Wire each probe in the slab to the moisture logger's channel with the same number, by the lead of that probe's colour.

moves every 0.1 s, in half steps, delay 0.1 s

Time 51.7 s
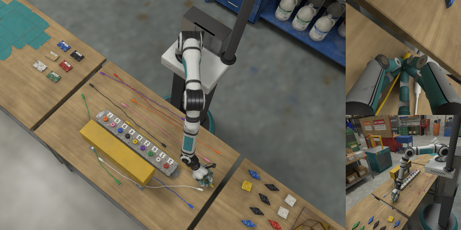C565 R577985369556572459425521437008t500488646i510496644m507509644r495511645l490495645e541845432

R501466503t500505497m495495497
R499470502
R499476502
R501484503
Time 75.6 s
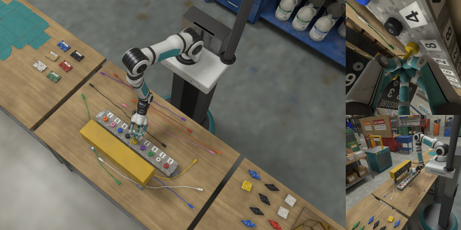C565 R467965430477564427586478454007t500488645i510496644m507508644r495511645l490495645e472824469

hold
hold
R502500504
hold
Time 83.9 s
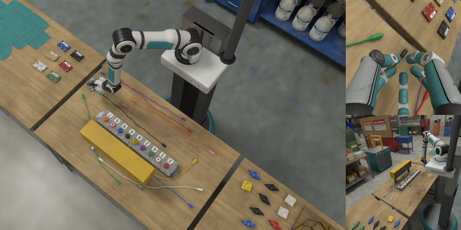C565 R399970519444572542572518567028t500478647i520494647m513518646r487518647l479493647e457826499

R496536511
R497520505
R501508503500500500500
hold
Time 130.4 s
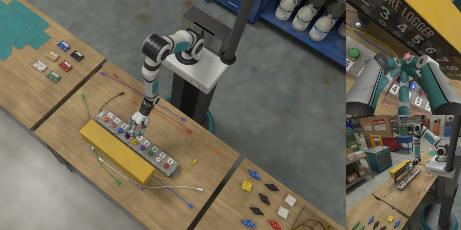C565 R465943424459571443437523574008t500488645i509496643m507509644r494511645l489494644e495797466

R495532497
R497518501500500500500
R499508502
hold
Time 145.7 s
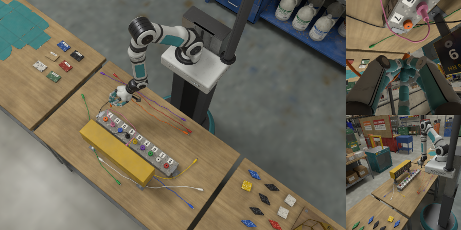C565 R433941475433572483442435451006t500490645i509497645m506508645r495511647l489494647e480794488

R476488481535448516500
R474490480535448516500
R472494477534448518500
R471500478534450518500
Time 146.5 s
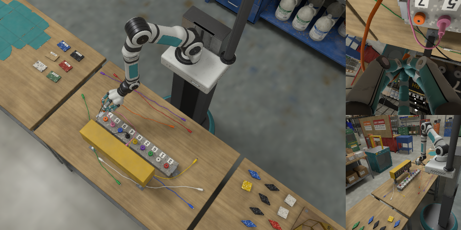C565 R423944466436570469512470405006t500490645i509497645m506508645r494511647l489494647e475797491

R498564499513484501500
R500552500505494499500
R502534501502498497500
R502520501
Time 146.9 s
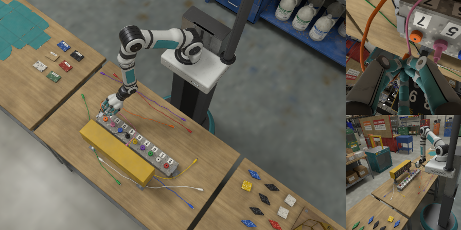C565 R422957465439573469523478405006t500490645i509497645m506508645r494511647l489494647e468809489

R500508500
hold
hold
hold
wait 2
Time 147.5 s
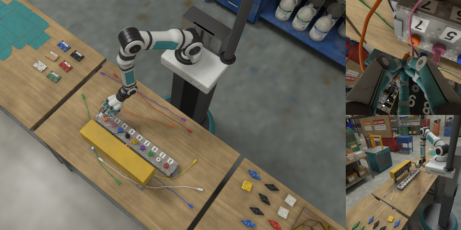C565 R422959465440573469523478405006t500490645i509497645m506508645r494511647l489494647e467811488

R503498502
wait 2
R502498501
hold
R502500501
R500508500500500504500
R500518500500500507500
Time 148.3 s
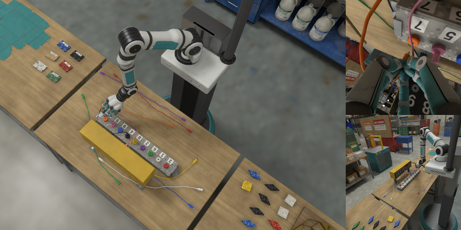C565 R422959465440573469523478405006t500490645i509497645m506508645r494511647l489494647e467811488

R502522501
R502518501
R501514503
R501512503
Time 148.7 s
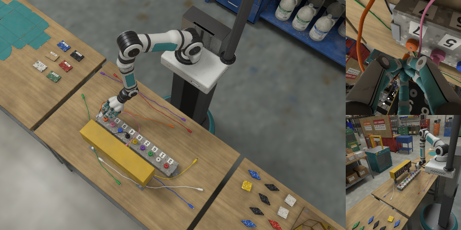C565 R422963465437572469523479405006t500490645i509497645m506508645r494511647l489494647e465816486

R502510501
R502508501
R502506501
R503506502
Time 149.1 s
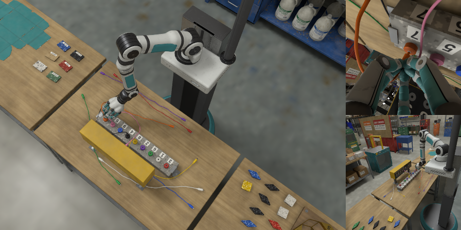C565 R422965465437572469523479405006t500490645i509497645m506508645r494511647l489494647e464819486

hold
hold
hold
R502508501
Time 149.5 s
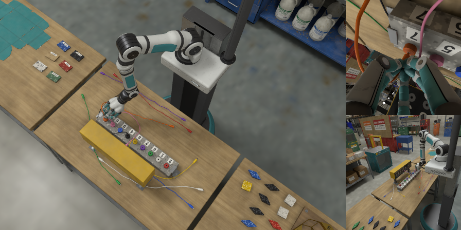C565 R422966465437571469523479405006t500490645i509497645m506508645r494511647l489494647e464819486

R500510500
R502512501
R503514502
R505516503t500503499i495502498m497496498r504492496l508504496
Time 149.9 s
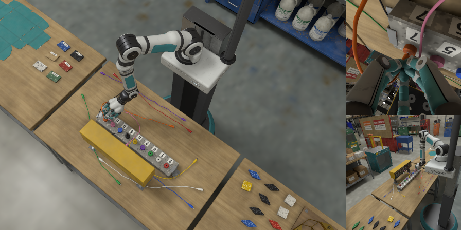C565 R422967465437571469523479405006t500490645i509497645m506508645r494511647l489495647e464820486

R505518503i495501497r504492495
R507520504r505492495l509504495
R507520504t500499501i501499501m502500502r502498499l503501499
R509518505m503501502
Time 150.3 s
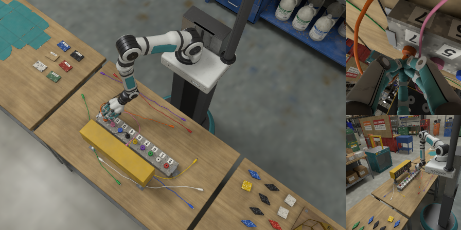C565 R422968465436570468524479405007t500490646i510497645m504509645r491512648l486496648e463822485

R509516505r505496498l506501498
R509516505m503500501r507495497l509501497
R509514505r509494496l511500496
R510514506r510493495l513500495
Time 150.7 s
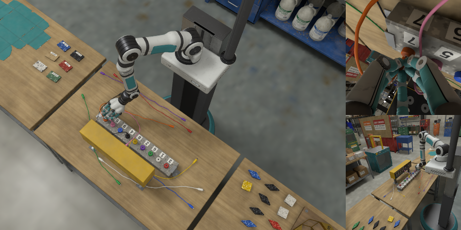C565 R422968465436570468524479405012t500488647i512496647m506510647r487513649l482497649e463823485

Rm502499500r512492494l514500494
R507514504r512491494l515500493
Rr512491494l515501493
Rr511491494l514502493
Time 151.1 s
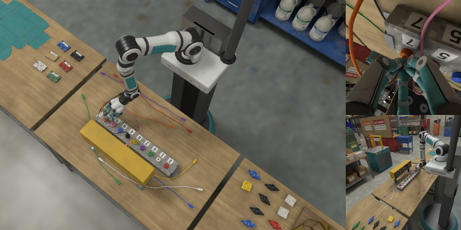C565 R423969466436570468524479405010t500488647i512496647m507510647r491512648l485495648e463823485

Rr511491493l514503493
R507512504t500499500i500500499r510491493
R507510504t500496500i503499500m503502500r508494493l510502493
R507504504t500493500i506498500m506506499r505497493l506501493
R509498505t500491500i508497500m508510499r502500493l502500493
R510492506m507510499r501501494l501500494
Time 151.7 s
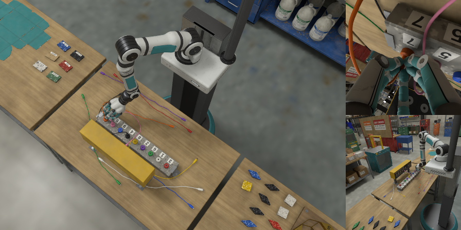C565 R423968465436570469524479405014t500484647i514495647m509511647r493512647l487494647e463823485

R514478508m506508500r497504499l496500498
R522464510r494506504l492499504
R532452516i501500500m499501501r494505505l492499505
R539444521m497498501r495503504
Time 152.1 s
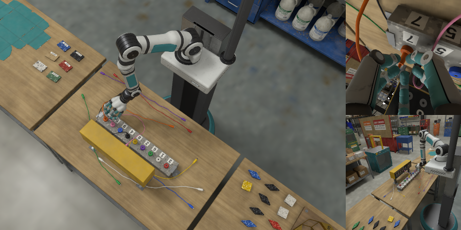C565 R426964467437572469523479405027t500478647i520493647m517521646r492514642l485494642e465818486

R530456515m496497501l497499502
R514480508
R503496502m499498500l499500501
hold
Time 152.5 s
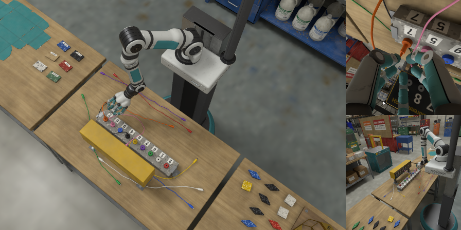C565 R432956470437572469523479405029t500478647i521493647m513519647r487517646l480493646e468810488

hold
R511476504499502497500
R528446507500504493500
R555444505497514477500
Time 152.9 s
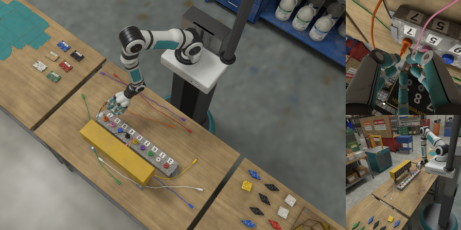C565 R432955470438572469523479405028t500478647i521493647m513518647r487517646l479493647e469808488

R583468500494524459500
R593490496494530448500
R587502493494532443500
R570508495494528448500
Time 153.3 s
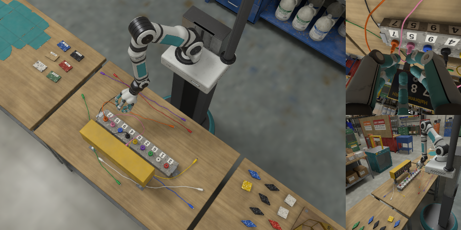C565 R448947470454585475502473404028t500478647i521493647m513518647r487517646l479493647e481793488

R555508497495524458500
R545506499496520463500
R539506500496518467500
R532506500497516473500
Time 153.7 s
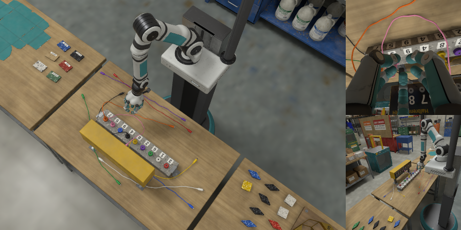C565 R462949469479595478475473407028t500478647i521493647m513518647r487517646l479493647e485788489

R530506501495514476500
R528506500497512477500
R528506500497512477500
R528506500496514475500
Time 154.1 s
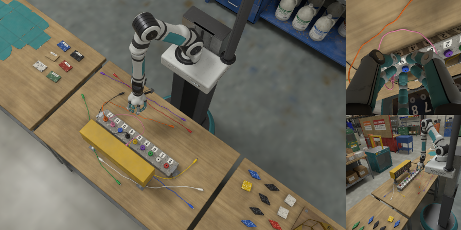C565 R468950468494597477461476411028t500478647i521493647m513518647r487517646l479493647e484789490

R532506500495516474500
R538506502497518470500
R544508500495520465500
R554512499494522459500
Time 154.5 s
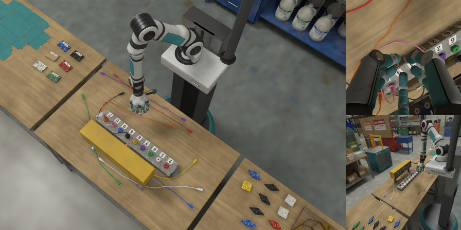C565 R475952468509596474447483417028t500478647i521493647m513518647r487517646l479493647e482791491

R566516499493526452500
R575518498495530446500
R584520498494532443500
R595524496494530448500
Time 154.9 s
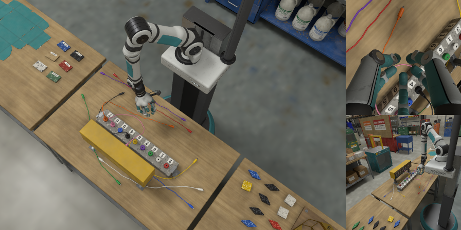C565 R489955467535587466430501429028t500478647i521493647m513518647r487517646l479493647e474799491

R612528494494522462500
R625532492495514476500
R633534490497506489500
R630540488
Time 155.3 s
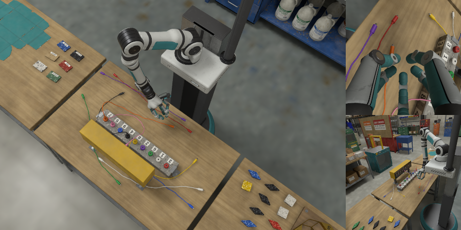C565 R512961465552573456422521441028t500478647i521493647m513518647r487517646l479493647e466814486

R624550487
R606556490
R567554493
R531546495
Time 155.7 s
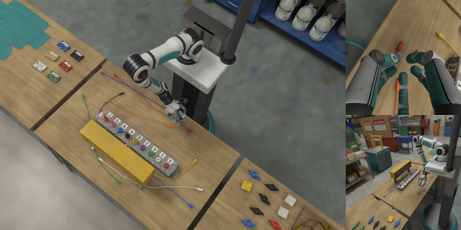C565 R538971462553572455422522442028t500478647i521493647m513518647r487517646l479493647e474833463

R511530497
R504518498
hold
hold
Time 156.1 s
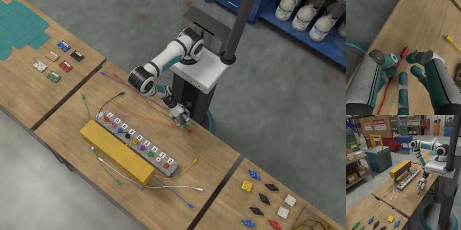C565 R543979461553572455422522442028t500478647i521493647m513518647r487517646l479493647e479842456

hold
hold
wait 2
R498498503
hold
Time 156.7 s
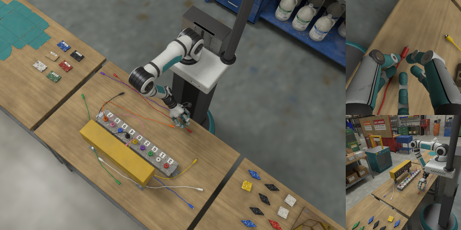C565 R543979460553572455422521442028t500478647i521493647m513518647r487517646l479493647e479842456

hold
R499500502
hold
R503502499
R512508491
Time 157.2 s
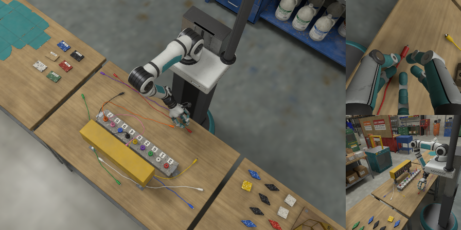C565 R542979460553572455422521442028t500478647i521493647m513518647r487517646l479493647e479842456

R522514483500502500500
R528516477
R524516479
R517518487
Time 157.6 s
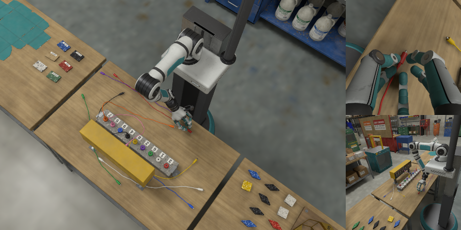C565 R547982456553572455421522442028t500478647i521493647m513518647r487517646l479493647e487845449

R510520494
R503518499
R499512502
R499506502
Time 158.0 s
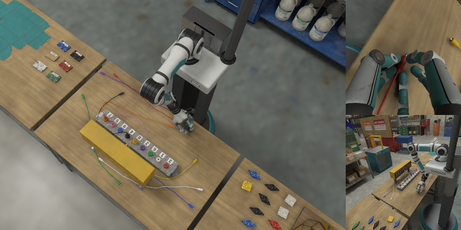C565 R549986454553572455421522442028t500478647i521493647m513518647r488517646l480493646e492849445

R499504502t500503500i498501500m498498500r500499501l501501501
R499504502t500506500i495501500m497496500r501497501l503502501
R498504503m497496500r501497501l503502501
R497504505t500505500i495502500m497495500r501497501l503502501
